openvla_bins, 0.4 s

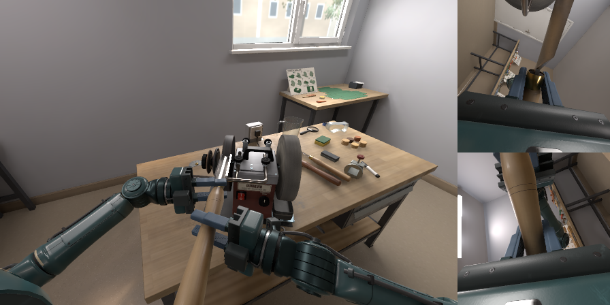R -59 140 374, -91 -19 37, -2 91 41, 30. L -17 92 482, 100 -4 4, -2 -93 -38, 27. Base. Head 16 32. Camera 638, 0 -84 -54

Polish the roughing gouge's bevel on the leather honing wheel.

128 128 128 128 128 128 3 128 128 128 128 128 128 0 128 128 128 128 128
